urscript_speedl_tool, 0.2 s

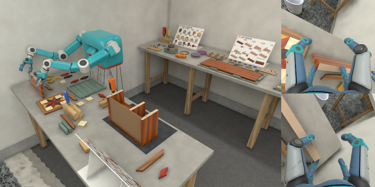R -1131 815 1768, -28 78 -56, -88 3 48, 90, tips 0 -52 123, 51 0 123, 0 51 123, -46 0 123. L -902 812 1513, -60 78 -18, -72 -63 -30, 103, tips 0 60 123, 60 0 123, 0 -56 124, -60 0 124. Base. Camera 967, -1 52 85, 100 2 0

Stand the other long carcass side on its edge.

speedl(in_tool([0.004, 0.010, 0.030, 0.02, -0.13, 0.01]), a=5) # right
rq_move(73) # right
set_thumb([0.000, 0.000, 0.000]) # right
set_index([0.000, 0.000, 0.000]) # right
set_middle([0.000, 0.000, 0.000]) # right
set_ring([-0.010, 0.000, 0.004]) # right
speedl(in_tool([0.013, 0.002, 0.025, 0.13, -0.04, -0.06]), a=5) # left
rq_move(61) # left
set_thumb([0.000, 0.000, 0.000]) # left
set_index([0.000, 0.000, 0.000]) # left
set_middle([0.000, -0.011, -0.001]) # left
set_ring([0.000, 0.000, 0.000]) # left
set_base([0.000, 0.000, 0.00])
